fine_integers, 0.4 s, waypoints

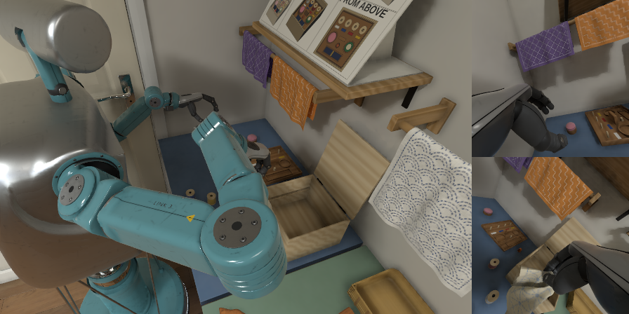R 431 -226 274, 5 0 -100, 100 -6 5, 0, tips 16 46 121, 21 57 125, 4 54 123. L 533 213 182, 49 -42 -77, -87 -19 -45, 55, tips 15 -12 124, 21 -82 125, 4 -82 125. Base. Camera 105 -642 807, 41 63 -67, 84 -54 2
43093,-22564,27365,22568,21347,585,0,1555,4613,12108,2098,5717,12451,445,5360,12318,53325,21304,18208,-21509,19904,-10683,5453,1533,-1220,12409,2126,-8161,12534,410,-8186,12549,0,0,0

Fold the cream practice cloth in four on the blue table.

43012,-19231,29209,20098,23654,876,0,2014,7320,10527,1964,3441,11340,449,4589,11895,52607,20064,17399,-22447,19908,-13012,5709,1532,-1113,12409,2128,-8296,12534,410,-8277,12550,-4,26,2
